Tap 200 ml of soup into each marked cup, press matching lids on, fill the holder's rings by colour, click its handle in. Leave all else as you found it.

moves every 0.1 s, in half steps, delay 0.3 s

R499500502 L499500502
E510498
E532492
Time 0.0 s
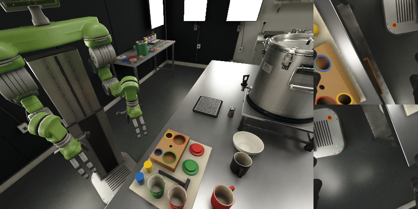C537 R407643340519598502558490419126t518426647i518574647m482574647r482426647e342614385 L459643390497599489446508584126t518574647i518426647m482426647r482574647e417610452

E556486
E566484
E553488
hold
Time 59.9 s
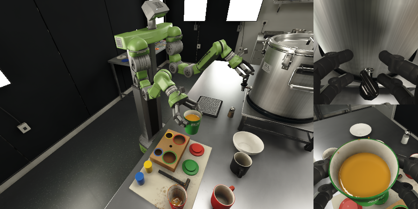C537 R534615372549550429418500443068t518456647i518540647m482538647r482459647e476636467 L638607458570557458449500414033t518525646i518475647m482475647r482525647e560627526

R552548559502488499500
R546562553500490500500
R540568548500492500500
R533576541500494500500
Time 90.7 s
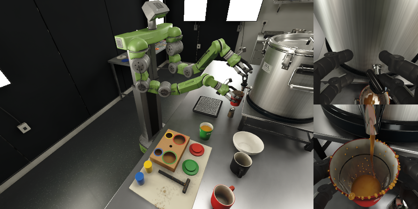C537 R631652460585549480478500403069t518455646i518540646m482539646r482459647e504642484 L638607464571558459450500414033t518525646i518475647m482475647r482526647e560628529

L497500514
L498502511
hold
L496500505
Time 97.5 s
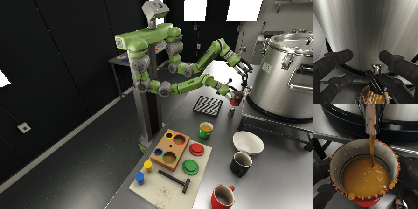C537 R631652460585549480478500403069t518455646i518540646m482539646r482459647e504642484 L638607464571558459450500414033t518525646i518475647m482475647r482526647e560628529

Lr500497499
hold
hold
hold
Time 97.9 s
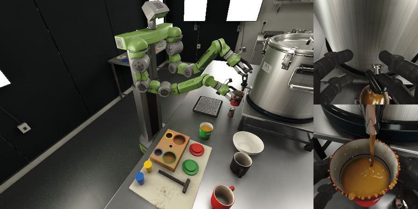C537 R631652460585549480478500403069t518455646i518540646m482539646r482459647e504642484 L638607464571558459450500414033t518525646i518475647m482475647r482525647e560628529

hold
hold
hold
hold
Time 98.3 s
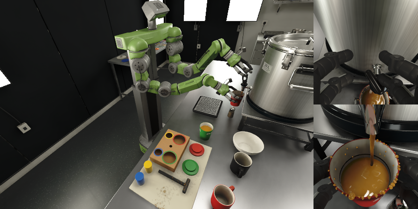C537 R631652460585549480478500403069t518455646i518540646m482539646r482459647e504642484 L638607464571558459450500414033t518525646i518475647m482475647r482525647e560628529

hold
hold
hold
hold
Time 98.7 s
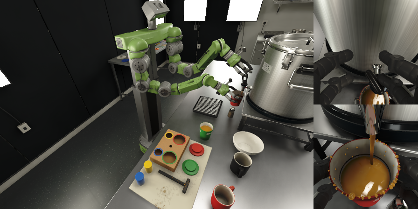C537 R631652460585549480478500403069t518455646i518540646m482539646r482459647e504642484 L638607464571558459450500414033t518525646i518475647m482475647r482525647e560628529

Lr500497499
hold
hold
hold
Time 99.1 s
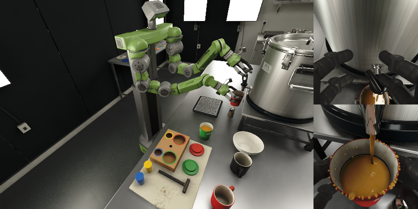C537 R631652460585549480478500403069t518455646i518540646m482539646r482459647e504642484 L638607464571558459450500414033t518525646i518475647m482475647r482525647e560628529

hold
hold
L496498498
L497496492
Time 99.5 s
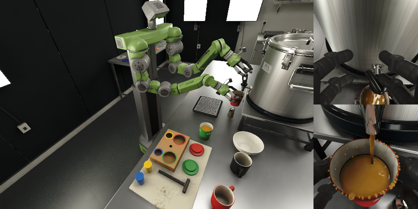C537 R631652460585549480478500403069t518455646i518540646m482539646r482459647e504642484 L638607464571558459450500414033t518525646i518475647m482475647r482525647e560628529

L498496489r500498499
L498498489
L497500488
L497500488
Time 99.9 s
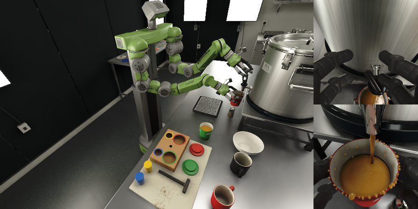C537 R631652460585549480478500403069t518455646i518540646m482539646r482459647e504642484 L638607462571558459450500413033t518525646i518475647m482475647r482525646e560627528

L497502488
L498502489
Lr500500501
L496498498r500502501
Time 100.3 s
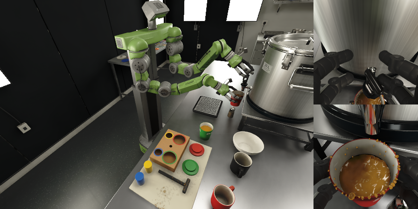C537 R631652460585549480478500403069t518455646i518540646m482539646r482459647e504642484 L638607459571558459450500413033t518525646i518475647m482475647r482524646e560627526

hold
hold
R485496514 L498480501t500503500i500497500m500497500r500503500
R472492527 L498462504t500509500i500492500m500492500r500509500
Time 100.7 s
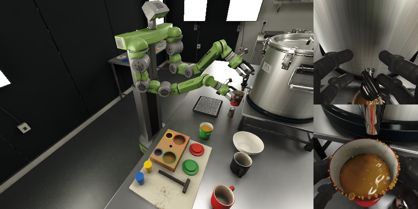C537 R631652460585549480478500403069t518455646i518540646m482539646r482459647e504642484 L638607458571558459450500414033t518525646i518475647m482475647r482525646e560626526

R457488544 L491450515t500514500i500486500m500486500r500514500
R446482549 L487450532t500517500i500483500m500483500r500517500
R438472526500504500500 L481468555501502502500t500517500i500481500m500481500r500518500
R436464486500508500500 L477494574t500517500i500481500m500481500r500519500
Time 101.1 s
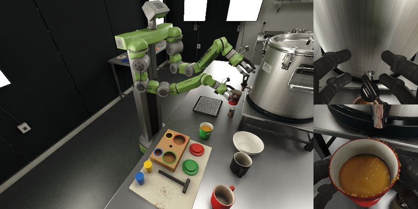C537 R626651465585549480477500403069t518455646i518540646m482539646r482459647e499643487 L638601459571558459450500414048t518533646i518468647m482468647r482532647e561623525

R447470446501510502500 L476508582501504502500t500518500i500481499m500481499r500519500
R456482421501512502500 L476510582502504503500t500514500i500485499m500485499r500515500
R460490409500512500500 L476512582
R459496407500512500500 L476512582502502503500i500496500m500496500
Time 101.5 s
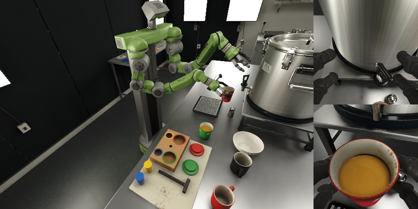C537 R613645464584549477473500404069t518455646i518540646m482539646r482459647e490644487 L634598473569558458448500415093t518555647i518446647m482446647r482554647e560624533

R458498408500512500500t500512499i500479497m500480497r500522497 L476510582503504505500
R458506413500512500500 L476510577
R461524418500512500500 L481508560
R466544425500512500500 L487506542501500502500
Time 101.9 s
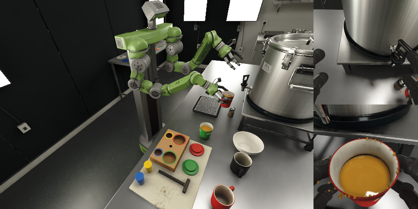C537 R605644443581550470465500406069t518456646i518540646m482539646r482459647e486644484 L629600491567560456446500416110t518563647i518437647m482437647r482563647e555628544

R471564436498510501500
R476576449498508501500 L497502507
R483572466500506500500
R489562479499504498500
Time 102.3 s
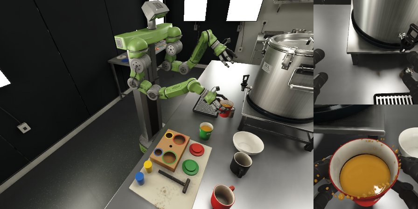C537 R598654427579550464458500409068t518456646i518540647m482538646r482459647e483647482 L627602500566561456445499416110t518563647i518437647m482437647r482563647e553630549

R491546489
R493530497
R498514501
hold
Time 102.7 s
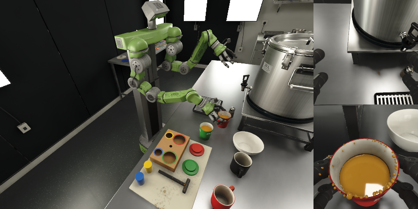C537 R595668421578550461455500411068t518456646i518540647m482538646r482459647e480651482 L627602500566561457445499416110t518563647i518437647m482437647r482563647e553630549

hold
hold
hold
Rt500509500i500484498m500485498r500516498
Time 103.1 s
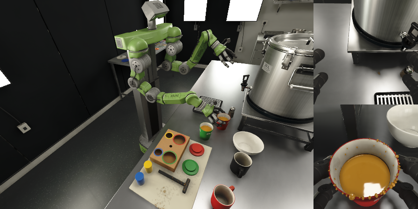C537 R595670421578550461455500411068t518456646i518540647m482538646r482459647e480652482 L627602500566561457445499416110t518563647i518437647m482437647r482563647e553630549

Rt500503500i500495500m500495500r500506500
Rt500499500i500501500m500501500r500499500
Rt500499500i500501500m500501500r500499500
Rt500498500i500501500m500501500r500498500
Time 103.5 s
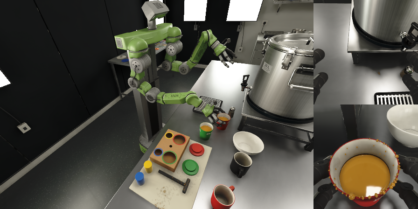C537 R595670421578550461455500411069t518455646i518540647m482539647r482459647e480652482 L627602500566561457445499416110t518563647i518437647m482437647r482563647e553630549

Rt500498500i500501500m500502500r500498500
Rt500494500i500506500m500507500r500493500
Rt500490500i500514500m500514500r500489500
Rt500490500i500514500m500514500r500488500
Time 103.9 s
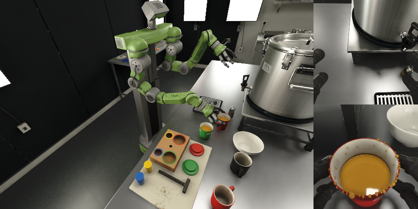C537 R595670421578550461455500411074t518453646i518543647m482541647r482457647e480652482 L627602500566561457445499416110t518563647i518437647m482437647r482563647e553630549

Rt500495500i500509500
Ri500503499
hold
hold
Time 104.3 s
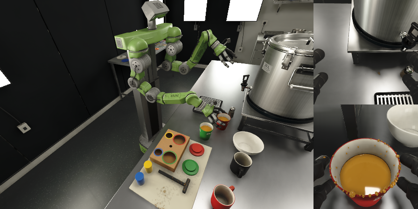C537 R595670421578550461455500411098t518443647i518556647m482555647r482445647e480652482 L627602500566561457445499416110t518563647i518437647m482437647r482563647e553630549

hold
hold
hold
R489486505
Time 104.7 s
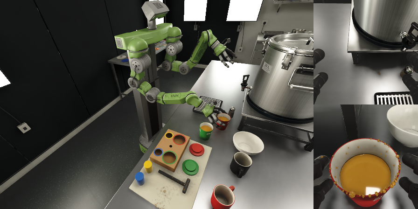C537 R595670421578550461455500411097t518443647i518557646m482556647r482444647e480652482 L627602500566561457445499416110t518563647i518437647m482437647r482563647e553630549

R482472509
R477454512
R477436512
R485420507
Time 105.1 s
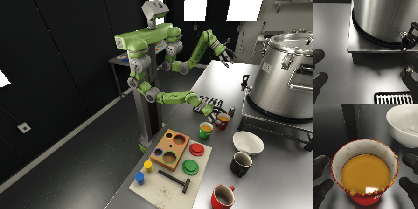C537 R594667422578550461455500411097t518443647i518557646m482556647r482444647e479651483 L627602500566561457445499416110t518563647i518437647m482437647r482563647e553630549

R498414501
R513418494
R520434490
R520452490
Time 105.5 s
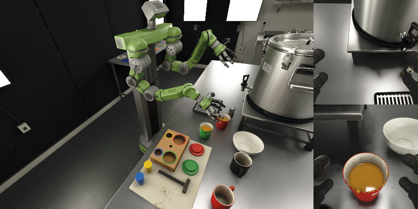C537 R591651423578549461455500411097t518443647i518557646m482556647r482444647e479647483 L626602500566561457445499416110t518563647i518437647m482437647r482563647e553630549

R515468493
R505484497
hold
hold
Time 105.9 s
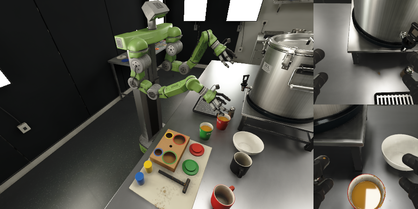C537 R595640421578550461455500411097t518443647i518557646m482556647r482444647e485642479 L627602500566561457445499416110t518563647i518437647m482437647r482563647e553630549

R498498501
hold
B498493498
B494479495
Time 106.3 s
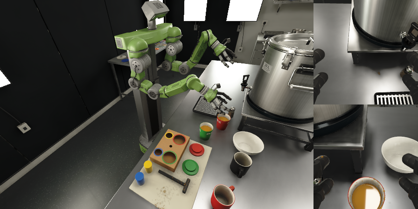C537 R595640421578550461455500411097t518443647i518557646m482556647r482444647e486642479 L627602500566561457445499416110t518563647i518437647m482437647r482563647e553630549

B490464492
B487453490
B485447488
B484445487
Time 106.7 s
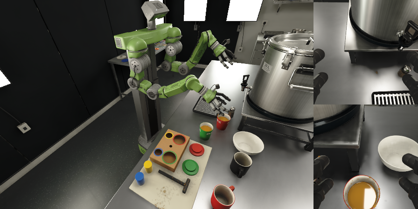C537 R589640416577550460454499411097t518443647i518557646m482556647r482444647e478642474 L621603495565562455444499417110t518563647i518437647m482437647r482563647e546630544

B485448488
B487456490
B491468493
B495482496
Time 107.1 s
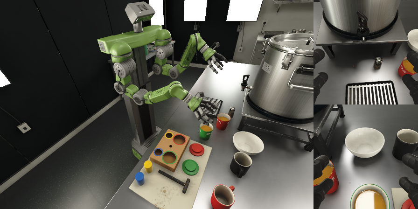C537 R560640397576549457451501413097t518443647i518557646m482556647r482444647e455642462 L595601475564561454441500419110t518563647i518437647m482437647r482563647e526630528

hold
hold
hold
hold
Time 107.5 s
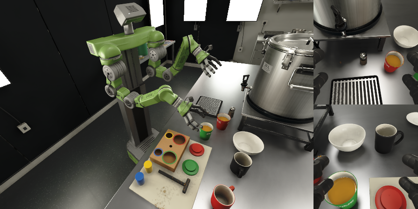C537 R551640391575549456450500414097t518443647i518557646m482556647r482444647e446642457 L587602468563561453440500420110t518563647i518437647m482437647r482563647e517630523

hold
hold
hold
hold
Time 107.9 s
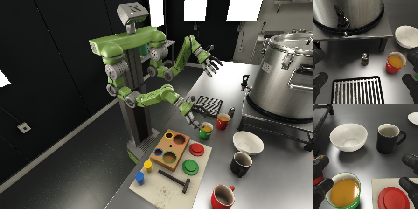C537 R552640392575550456449500414097t518443647i518557646m482556647r482444647e446642457 L589602470563561452440499420110t518563647i518437647m482437647r482563647e518630523

hold
R492506489t500505500i500497501m500498500r500501500
R479516471501500502500t500510500i500491501m500493500r500507500
R466528451502500503500t500513500i500487500m500489500r500511500
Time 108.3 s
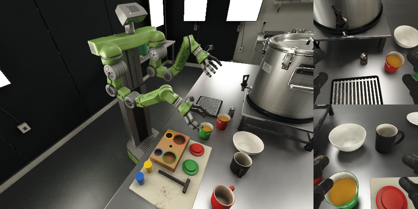C537 R552640392575550456450500414097t518443647i518557646m482556647r482444647e446642457 L588602469563561452440500420110t518563647i518437647m482437647r482563647e517630523

R457536435504502505500t500509500i500489500m500489500r500511500
R453542426504502505500i500490500m500489500r500511500
R449544421502502506500t500502500i500495500m500495500r500504500
R448544419502502506500t500503500i500496500m500495500r500505500
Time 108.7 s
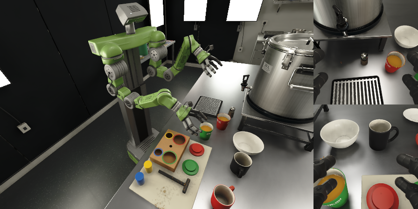C537 R546646382574552457449500414074t518456647i518546647m482547647r482453647e444643454 L588602469563561452440499420110t518563647i518437647m482437647r482563647e517630523

R449544421502502506500t500496500i500496500m500496500r500504500
R454542427504502505500t500503500i500489499m500488499r500513499
R457536435504502505500t500501500i500499500m500499500r500501500
R466526451t500508499i500494499m500494499r500506499
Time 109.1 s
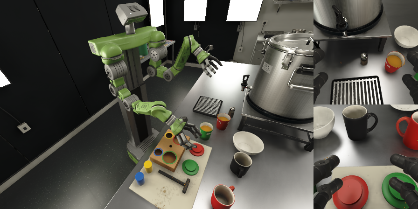C537 R535656364571556457449500414066t518458647i518540647m482540647r482459647e443644448 L588602469563561452440499420110t518563647i518437647m482437647r482563647e517630523

R479518468500500503500t500502500i500505500m500505500r500495500
R489508486
hold
R497498502500502500500
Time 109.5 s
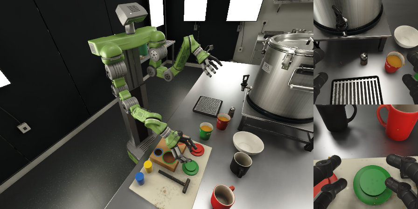C537 R528663353569559458448500414057t518462646i518535646m482535646r482465646e443644442 L588602469563561452440500420110t518563647i518437647m482437647r482563647e517630523

hold
R500498503
R501500502
R505512496
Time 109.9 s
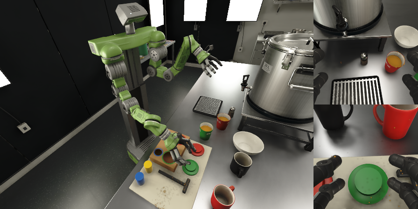C537 R527663352569559458448500415062t518461647i518539646m482539646r482461647e443644442 L588602469563561452440499420110t518563647i518437647m482437647r482563647e517630523

R507526492
R512540489
R513546488
R513538491
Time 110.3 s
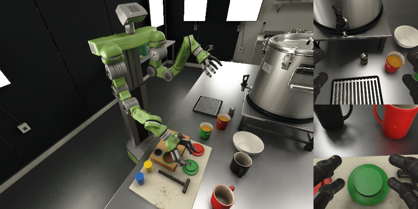C537 R528666351569559458448500415062t518461647i518539646m482539646r482461647e444644441 L588602469563561452440499420110t518563647i518437647m482437647r482563647e517630523

R510526493
R504514499
hold
hold
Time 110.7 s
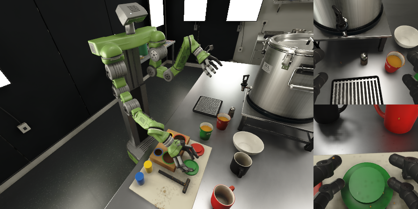C537 R531674349569559458448500415063t518461647i518539646m482539646r482461647e446646439 L588602469563561452440499420110t518563647i518437647m482437647r482563647e517630523

R498496501
hold
hold
R500500500t500505500i500495500m500495500r500505500
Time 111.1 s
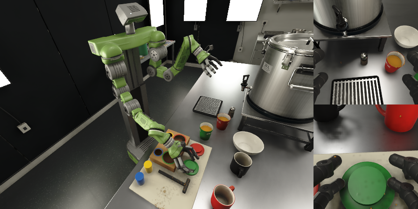C537 R532675349569559458448500415063t518461647i518539646m482539646r482461647e446646439 L588602469563561452440499420110t518563647i518437647m482437647r482563647e517630523

hold
Rt500505500i500495500m500495500r500505500
Rt500505500i500495500m500495500r500505500
Rt500505500i500495500m500500501r500501500
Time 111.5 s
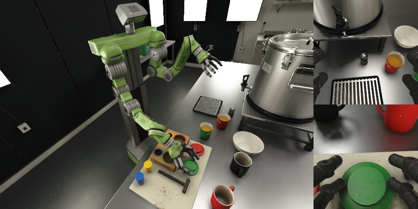C537 R532675349569559458448500415056t518464647i518536646m482536646r482464647e446646439 L588602469563561452440499420110t518563647i518437647m482437647r482563647e517630523

Rt500503499i500495499m500494499r500506499
Rt500508498i500487497m500485497r500515497
R500496503t500513496i500480494m500475493r500524494
R498480504t500514496i500480494m500474493r500526493
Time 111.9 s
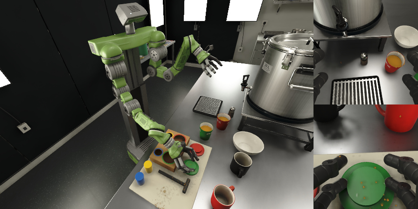C537 R532675349569559458448500415045t518469647i518531646m482535647r482465647e446646439 L588602469563561452440499420110t518563647i518437647m482437647r482563647e517630523

R500460507t500494502i500509503m500496500r500504500
R504438519r500504500
R509420533m500495500r500505500
R514416547501498502500m500493500r500507500
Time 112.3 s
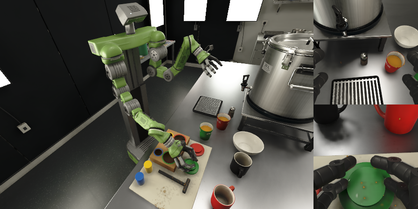C537 R532671349569559458448500415017t518481643i518514642m482534646r482466646e446645439 L588602469563561453440500420110t518563647i518437647m482437647r482563647e517630523

R519418560m500492500
R524438577m500491499r500508499
R528460589500498500500r500509499
R531478596m500490498r500510498
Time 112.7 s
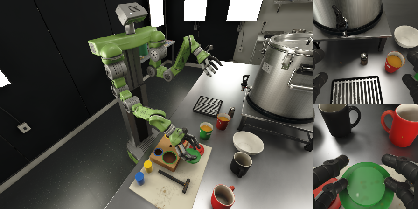C537 R535654359569559458448500414044t518470647i518530647m482534647r482466647e446640443 L588602469563561453440500420110t518563647i518437647m482437647r482563647e517630523

R534492599500496500500m500489498r500511498
R533500602r500512498
R531500599m500488498r500512498
R529502593502498499500r500513498
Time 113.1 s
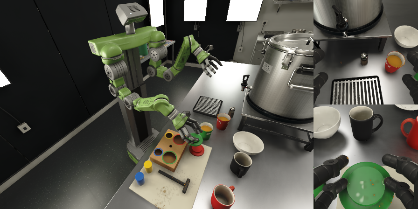C537 R542648379569559459449499414044t518470647i518530647m482534647r482466647e445640452 L588602469563561453440499420110t518563647i518437647m482437647r482563647e517630523

R526502583m500487497r500514497
R519502563500498500500m500486497
R514502542m500485497r500515497e500506510
R505500521r500516497e502506503
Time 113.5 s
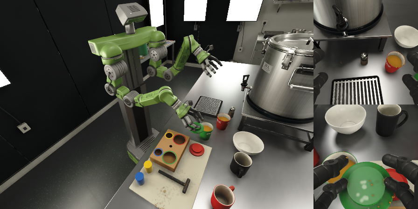C537 R548649399570559460450500413044t518470647i518530647m482534647r482466647e443642460 L588602469563561453440499420110t518563647i518437647m482437647r482563647e517630523

Rm500484496r500516496e500502500
Rr500517496
Rm500483496r500518496
Rm500482496
